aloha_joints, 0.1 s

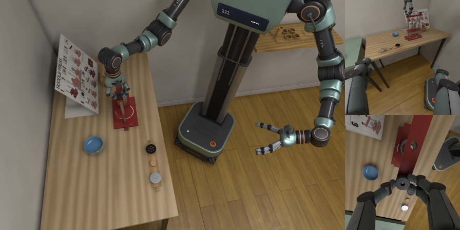R joints 36 16 70 14 -106 -155, 587 -364 272, 0 0 -100, -86 51 0, 22, tips 0 -21 146, 12 18 147, -12 18 147. L joints -7 43 83 112 -73 -13, 444 302 255, 29 -86 -41, -96 -27 -11, 126, tips 0 75 145, 12 -74 147, -12 -74 147. Torso joints 927. Base. Camera 1066 151 1152, -49 -23 -84, -49 87 5
[-0.116, 0.747, 1.443, 1.947, -1.270, -0.226, 1.00, 0.000, 0.075, 0.145, 0.012, -0.074, 0.147, -0.012, -0.074, 0.147, 0.632, 0.284, 1.215, 0.243, -1.858, -2.708, 0.18, 0.000, -0.021, 0.146, 0.012, 0.018, 0.147, -0.012, 0.018, 0.147, 0.927, 0.000, 0.000, 0.000]

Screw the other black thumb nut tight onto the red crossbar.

[-0.117, 0.747, 1.443, 1.948, -1.269, -0.226, 1.00, 0.000, 0.075, 0.145, 0.012, -0.074, 0.147, -0.012, -0.074, 0.147, 0.629, 0.287, 1.221, 0.246, -1.859, -2.217, 0.04, 0.000, 0.005, 0.134, 0.012, 0.001, 0.139, -0.012, -0.001, 0.139, 0.927, 0.000, 0.000, 0.000]
